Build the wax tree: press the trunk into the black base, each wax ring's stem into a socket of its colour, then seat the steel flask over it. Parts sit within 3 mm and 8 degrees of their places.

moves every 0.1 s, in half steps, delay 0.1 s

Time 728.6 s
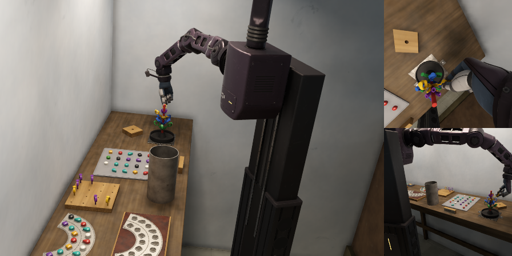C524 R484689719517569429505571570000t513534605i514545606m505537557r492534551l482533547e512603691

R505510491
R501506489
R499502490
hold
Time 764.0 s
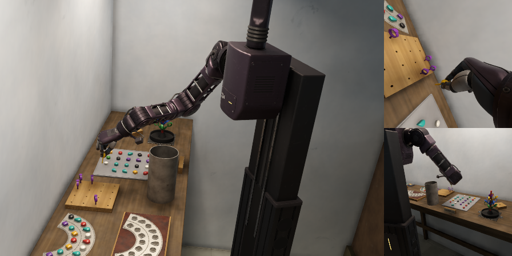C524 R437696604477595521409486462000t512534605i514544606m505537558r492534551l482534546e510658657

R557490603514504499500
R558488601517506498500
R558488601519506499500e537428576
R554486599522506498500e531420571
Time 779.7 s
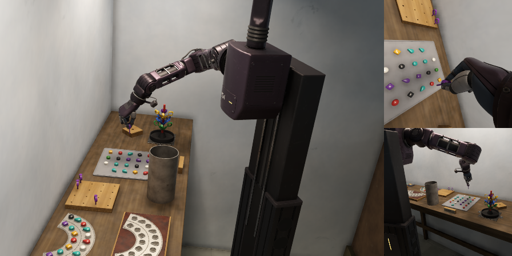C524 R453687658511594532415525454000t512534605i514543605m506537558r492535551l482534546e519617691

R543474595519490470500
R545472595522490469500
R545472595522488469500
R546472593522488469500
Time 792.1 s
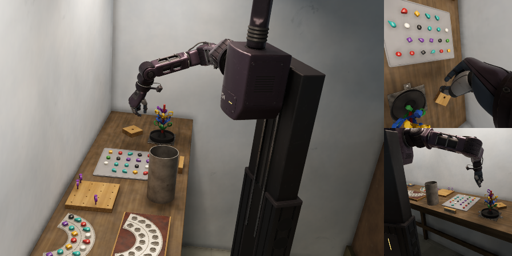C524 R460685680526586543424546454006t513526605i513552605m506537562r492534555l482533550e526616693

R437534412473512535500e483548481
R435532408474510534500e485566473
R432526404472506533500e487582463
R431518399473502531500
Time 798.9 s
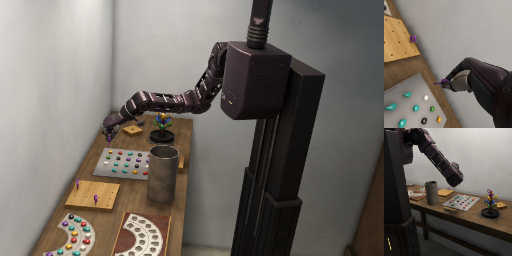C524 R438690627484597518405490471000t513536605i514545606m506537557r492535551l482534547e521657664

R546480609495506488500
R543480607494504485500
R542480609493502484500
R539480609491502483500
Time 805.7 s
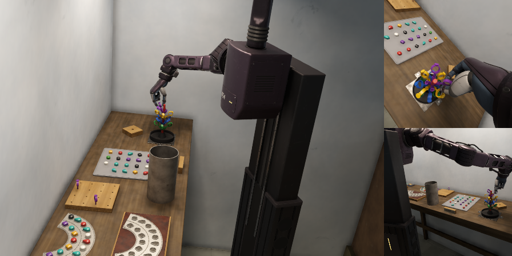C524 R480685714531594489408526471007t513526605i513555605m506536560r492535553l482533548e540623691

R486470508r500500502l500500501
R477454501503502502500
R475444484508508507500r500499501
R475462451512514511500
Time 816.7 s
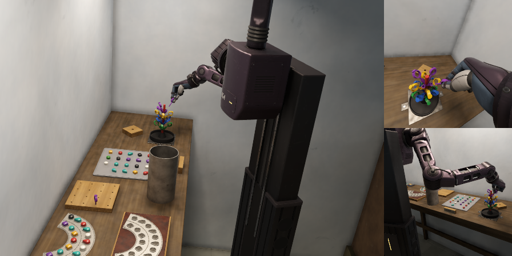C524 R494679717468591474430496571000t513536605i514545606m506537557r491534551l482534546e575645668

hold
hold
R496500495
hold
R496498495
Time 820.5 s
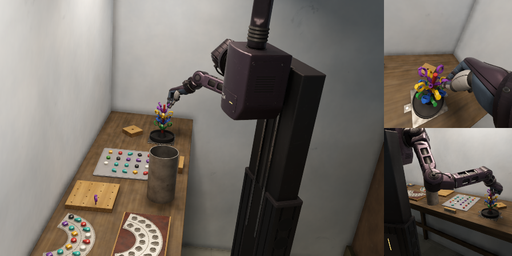C524 R490685714468592475430496572000t513536605i514545606m506537557r491534551l482534546e572648666

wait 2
Rt500504499i500496499
Rt500501500i500499500
Rt500498500i500502500
Rt500496500i499504500
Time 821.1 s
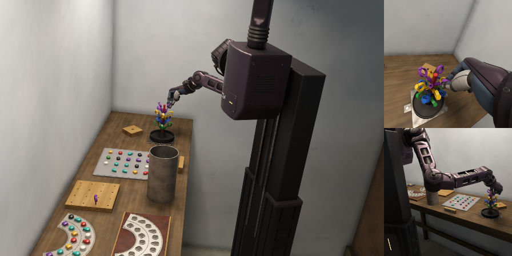C524 R490685714468592475430496572000t512535605i514546606m506537557r491534551l482534546e572648666

Rt501492499i499511500m500500501r500500501l500500501
Rt501491499i499511499m500500503r500500502
Rt500494499i499509497m500500504r500499502l500499502
Ri500501499m500500502r500500502l500499502
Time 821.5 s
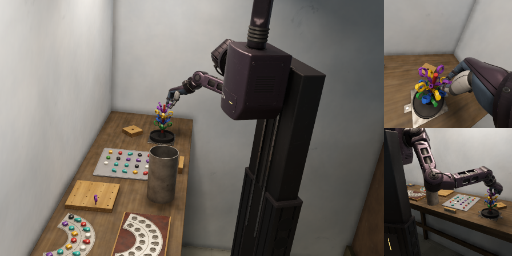C524 R490686714469592475430496572006t513527604i513554606m506537559r491534553l482534547e572648666

R503492499i500498500m499500502r500500502l500499502
R510478506t500501500i500497501
R516458516502500497500r500500501
R517438528502498492500m500500501r500500501
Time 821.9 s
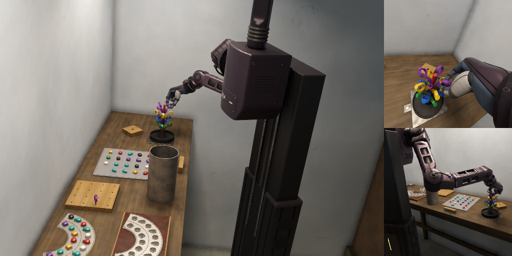C524 R491683715469592475430496572006t513526604i513553605m505537562r492534555l482533549e574646667

R508426534504498484500i500499500l501500501e491452548
R489426540506496473500e469444563
R472434533508492465500e452436572
R461444517509488459500e444432571
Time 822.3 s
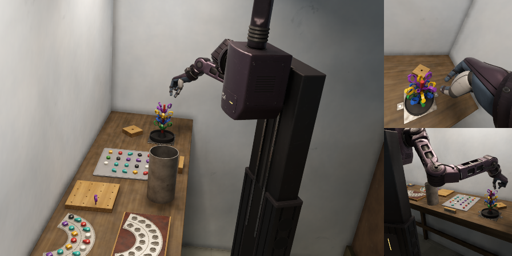C524 R493672721478595477429501571005t513527604i513552606m505537562r492534555l482533550e572639674

R454456488512482463500
R452472447514476471500
R452492411513470482500
R456508388511468493500
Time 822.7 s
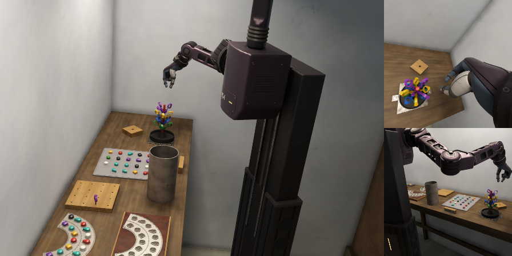C524 R486664720503598482424513563005t513527604i513552605m505537562r492534556l482533550e563628685

R460520379507468499500
R464524376505468503500
R465528375504468505500
R465528375506468506500e483514497
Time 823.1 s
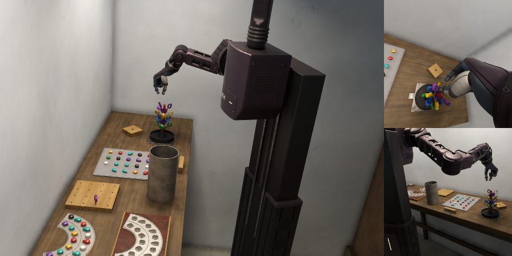C524 R478666699509599490413513547005t513527604i513552605m505537562r492534556l482533550e561630685

R465528375504470505500
R465526375504470505500
R464526376504468505500
R464526376507468504500
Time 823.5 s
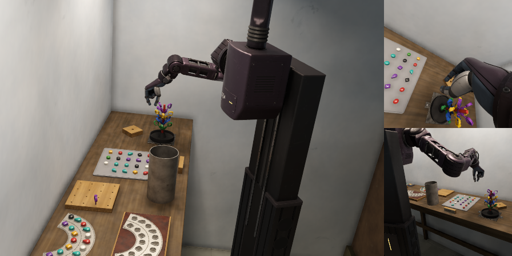C524 R471672676507600496405508529005t513527604i513552605m505537562r492534556l482533550e556633685

R464526376507468504500
R465526375504470505500e418504507
R465526375504470505500e409502502
R467526376504468505500e395494498
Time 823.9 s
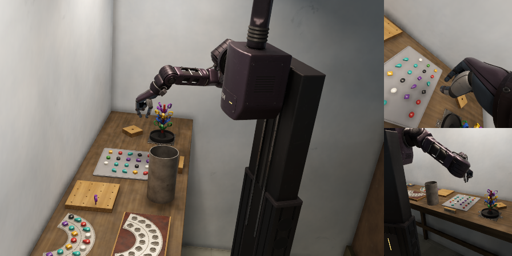C524 R465677653505600502400505508005t513527604i513552605m505537562r492534556l482533550e544636685

R465528375505468503500e395512482
R466528377505468503500
R466528377504470505500
R467528376504470505500
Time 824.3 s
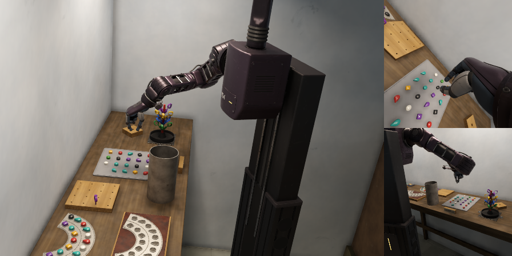C524 R458682630502600507401503488005t513527604i513552605m505537562r492534556l482533550e524639682

R468528374504468505500
R468526374507468504500
R468526374507468504500
R467526376505468503500
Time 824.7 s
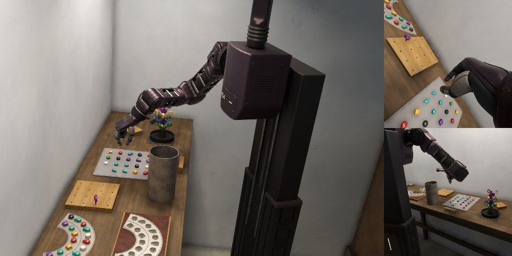C524 R451688604497599511406501466005t513527604i513552605m505537562r492534556l482533550e510655661

R467528376504468505500
R468528378504468505500
R468528378506470506500
R469526377504470505500
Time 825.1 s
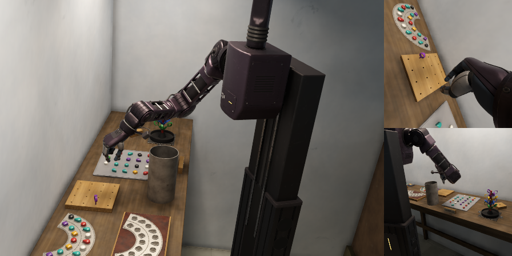C524 R445693584492599514414500449005t513527604i513552605m505537562r492534556l482533550e503659647

R470532382504470505500
R476548404505474503500
R484560431503482502500
R493558464
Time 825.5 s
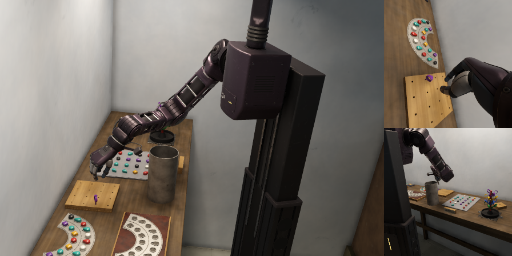C524 R438701561487598516426501433005t513527604i513552605m505537562r492534556l482533550e495660626

R500544488
R503524499
hold
hold
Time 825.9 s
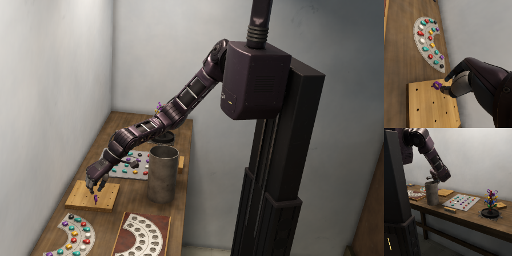C524 R437708558486598516428501431005t513527604i513552605m505537562r492534556l482533550e496661624

hold
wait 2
R503500502
R504500500
hold
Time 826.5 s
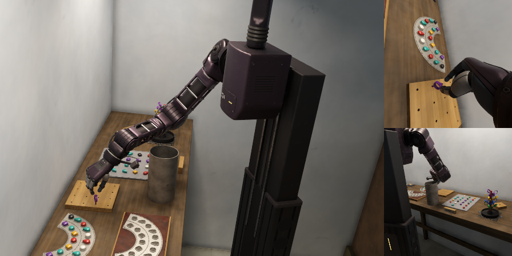C524 R437708558486598515428501431005t513527604i513552605m505537562r492534556l482533550e496661624

hold
R503514499t500496500i500504500
R503530499t500495500
R504540498
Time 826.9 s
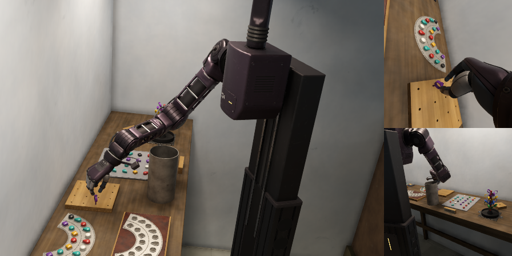C524 R438710559486598515427501431008t513525604i513554605m505537562r492534556l482533550e496661624

R502536497
R501524498
hold
hold
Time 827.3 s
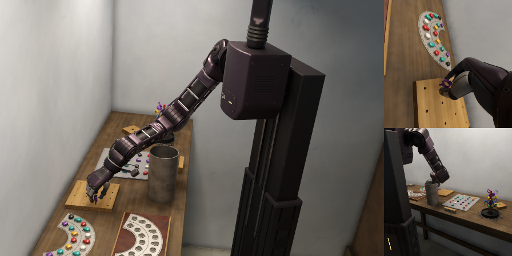C524 R438716558486598515427501431012t513522604i513556605m505537562r492534556l482533550e498662623

hold
Rt500505500i500495500
hold
Ri500494500
Rt500504500i500494500
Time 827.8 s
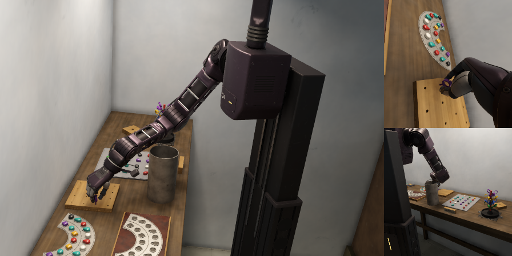C524 R438716558486598515427501431006t513526604i513552606m505537562r492534556l482533550e498662623

Rt500503500i501494500
Rt500503501i501494500
Rt500504500i501494499
Rt500504500
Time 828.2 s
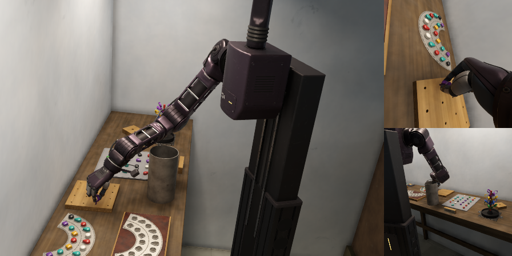C524 R438716558486598515427501431000t513530605i514545606m505537562r492534556l482533550e498662623

R501496498t500506499
R501486498t500505500i500501500
R501474498t500505500
R503460499t500504499i500496499m500500499r500500499l500500499
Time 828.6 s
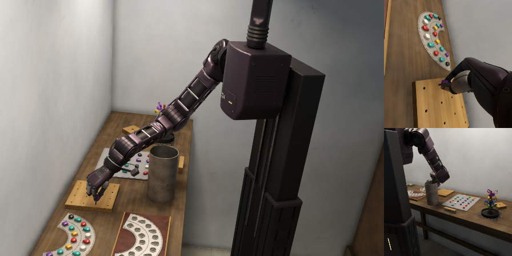C524 R438714558486598515427501431000t513533605i514544605m505537562r492534556l482533550e498662623

R503452499i501494498m500500497r500500498l500500498
R501454498t500504498i501492498r500500497
R502464497m500500497l500500498
R502480497m500500498r500500498
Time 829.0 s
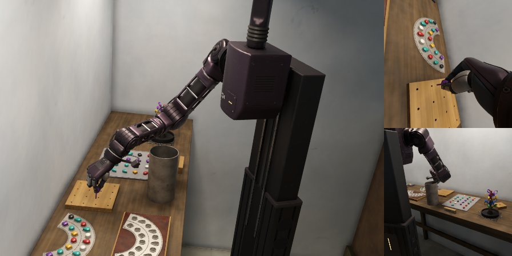C524 R438706558486598515427500431000t512533605i514543605m505537560r492534553l482533548e496661625

Rm500500498r500501498l500501498
hold
hold
R503478502500498500500
R505456507497498501500e487490523
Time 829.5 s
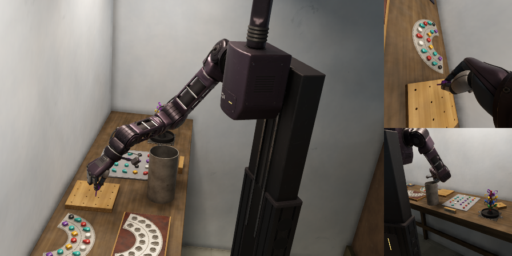C524 R438704558486598515428501431000t512533605i514542605m505537558r492535551l482534546e495661625

R510426519490496497500
R514408536482494495500
R520396555477490492500
R525402574476490493500
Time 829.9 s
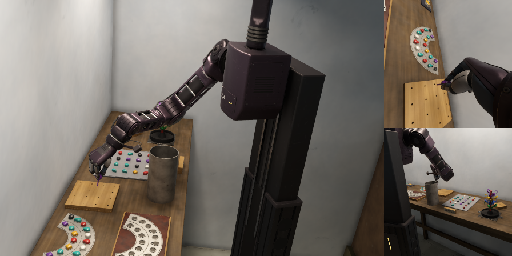C524 R439693562487599509429498429000t512533605i514542605m505537558r492535551l482534546e494658632

R528422594478494499500
R526448609482498504500
R524474619486502508500
R524494624491504511500
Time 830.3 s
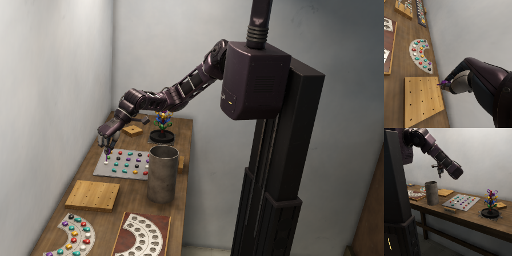C524 R444678578488599495432488427000t512533605i514542605m505537558r492535551l482534546e497652653

R528504626497506514500
R530504622503508515500
R533500620507508516500
R537498617513508514500
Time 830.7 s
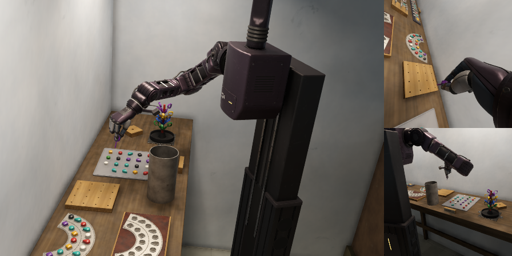C524 R449677605478597492431479431000t512533605i514542605m505537558r492535551l482534546e515637681

R542496613515508513500e580418566
R544496610517508514500e598446546
R544496610517510514500e614466530
R545496615520510514500e625474518
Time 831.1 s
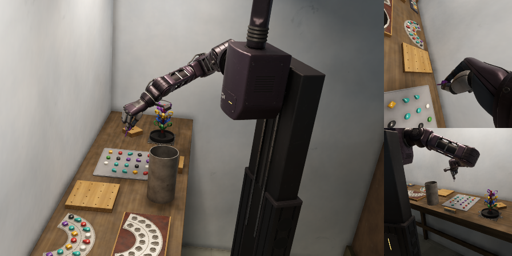C524 R456676626468595502430478432000t512533605i514542605m505537558r492535551l482534546e532624691

R548496619523510513500e634486502
R552498619527510513500e638496488
R560500614530510512500e634500475
R563502609531510511500e631510459
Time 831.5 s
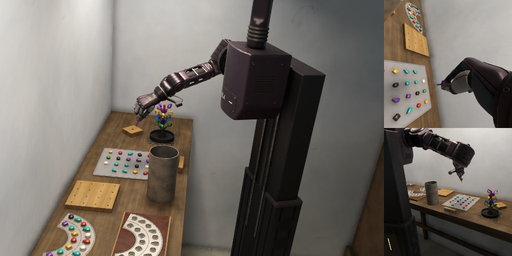C524 R464675646461591514428480433000t512533605i514542605m505537558r492535551l482534546e551622691

R565504601533508507500e624524444
R567504597536506506500e616534430
R566506595536506506500e603530427
R565506592536506506500e586524429
